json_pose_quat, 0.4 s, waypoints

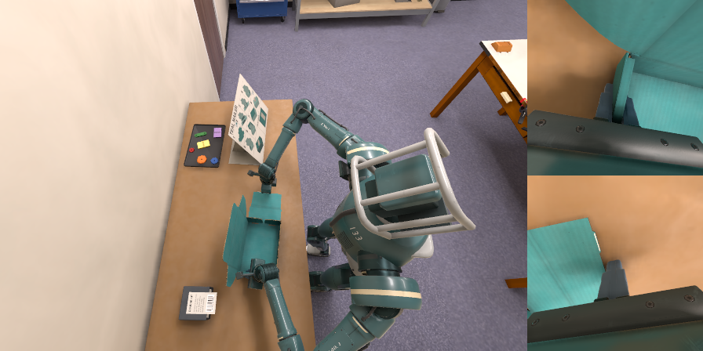R 405 -258 13, -1 -1 -100, -5 -100 1, 0. L 464 160 28, 43 -2 -90, -5 -100 0, 9. Base. Camera 359 248 1135, 6 -46 -88, -100 -7 -3
{"right": {"position": [0.405, -0.258, 0.013], "rotation": [0.006, 1.000, -0.025, -0.004], "gripper": 0.000}, "left": {"position": [0.464, 0.160, 0.028], "rotation": [0.006, 0.975, -0.023, 0.219], "gripper": 0.009}, "base": [0.000, 0.000, 0.000]}

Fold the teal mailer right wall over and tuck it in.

{"right": {"position": [0.406, -0.243, 0.007], "rotation": [0.007, 1.000, -0.025, -0.003], "gripper": 0.001}, "left": {"position": [0.466, 0.162, 0.017], "rotation": [0.006, 0.969, -0.020, 0.245], "gripper": 0.000}, "base": [0.000, 0.000, -0.001]}
